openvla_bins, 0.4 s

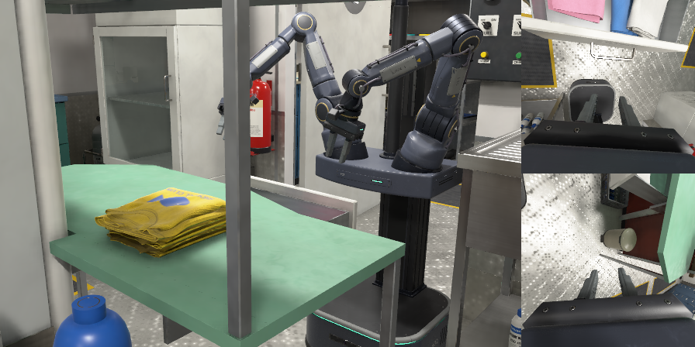R -135 -142 1931, -31 91 -26, -44 -38 -81, 37. L 223 -53 1586, -20 89 42, -71 -42 56, 39. Base. Camera 1267, 0 -97 -26

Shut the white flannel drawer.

137 135 117 123 126 131 85 129 127 123 127 128 126 90 128 128 128
